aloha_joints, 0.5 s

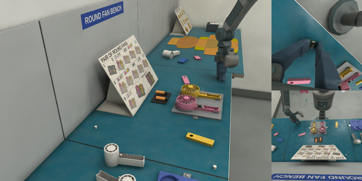R joints 38 61 87 7 42 -73, 487 -328 17, -10 17 -98, -50 84 20, 22. Torso joints 256. Base. Camera 323 978 594, 43 -77 -46, -88 -47 -3
[0.657, 1.071, 1.523, 0.114, 0.733, -1.282, 0.24, 0.256, 0.000, 0.000, 0.000]

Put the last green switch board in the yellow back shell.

[0.658, 1.087, 1.508, 0.117, 0.740, -1.282, 0.24, 0.256, 0.000, 0.000, 0.000]
